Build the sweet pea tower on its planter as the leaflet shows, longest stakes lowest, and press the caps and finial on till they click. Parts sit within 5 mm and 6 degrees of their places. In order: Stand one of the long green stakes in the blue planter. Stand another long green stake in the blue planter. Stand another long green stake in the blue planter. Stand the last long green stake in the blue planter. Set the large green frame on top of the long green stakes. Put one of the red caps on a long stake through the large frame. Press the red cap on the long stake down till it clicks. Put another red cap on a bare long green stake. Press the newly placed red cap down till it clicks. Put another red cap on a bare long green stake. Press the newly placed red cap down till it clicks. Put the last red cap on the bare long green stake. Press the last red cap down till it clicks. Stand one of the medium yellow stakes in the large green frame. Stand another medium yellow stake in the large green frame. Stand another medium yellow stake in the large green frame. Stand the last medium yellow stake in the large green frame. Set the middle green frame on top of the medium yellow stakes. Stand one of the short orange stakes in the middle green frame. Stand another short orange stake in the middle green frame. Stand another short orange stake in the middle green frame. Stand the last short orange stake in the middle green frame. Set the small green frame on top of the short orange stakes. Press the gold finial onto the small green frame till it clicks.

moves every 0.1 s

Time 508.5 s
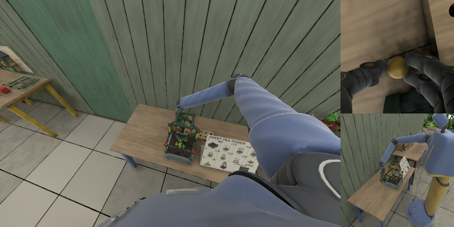C550 R523749410500600501577501436024t500475677i515521678m485521678e595588376

Rt500518493i500488495m500488495
Rt500519493i500486495m500486495
Ri500486495m500486495
hold
hold
R499491499
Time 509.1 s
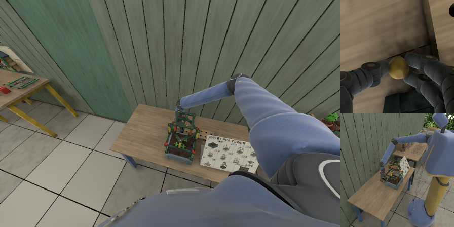C550 R523749410500600501577501436020t500477676i515520678m485520678e595588376

R499482499
R500469499
R500458499
R499450499
R499446499
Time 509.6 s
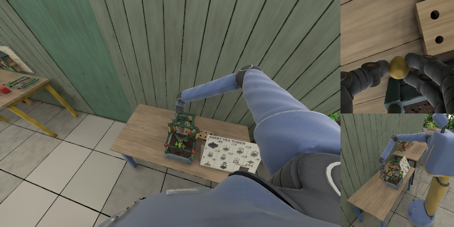C550 R523728410499600502577501436020t500477676i515520678m485520678e602577377

R499445499e511467502
R500446499
R499445499
R499445499
R499445499
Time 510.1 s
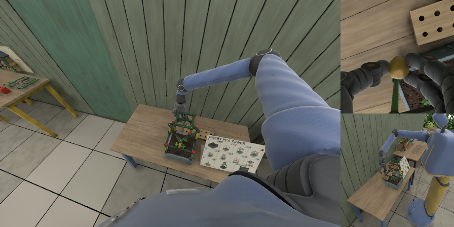C550 R523698410499600502577501436020t500477676i515520678m485520678e610559377

R500445499e507470499
R499446497e508468498
R498446494
R499446491
R500448487
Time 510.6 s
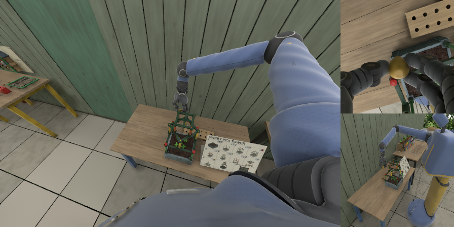C550 R523669407499600502577501436020t500478676i515520678m485520678e616542374

R500448483e509472493
R501450478
R501452474
R501454471
R501455469e511477490
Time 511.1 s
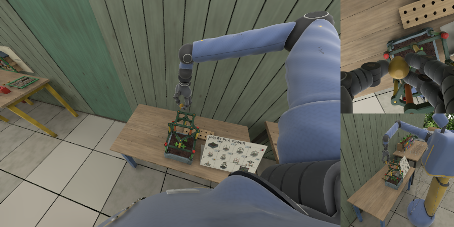C550 R524642394499600502577502436020t500478676i515520678m485520678e624527369

R501456467e509478490
R500460463e509481490
R502467458498500499500e511480489
R502478455e507470488
R501488454e500462488
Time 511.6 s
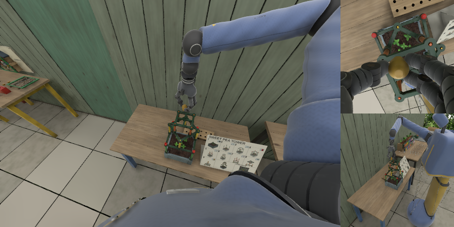C550 R525626373500600501577501436020t500478676i515520678m485520678e628513363

R500495462e497466490
R500500472e498476492
R500505483e500492497
R500508491e502504501
R500507496
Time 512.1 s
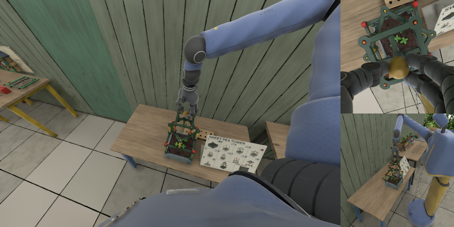C550 R526628362500600500577500436020t500478676i515520678m485520678e626502361

R499502498
hold
hold
hold
hold
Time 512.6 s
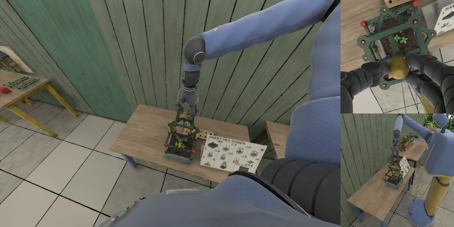C550 R526628362500600500577500436020t500478676i515520678m485520678e625503361

R499500499
R499503499
R499504499
R499504498
R499504498
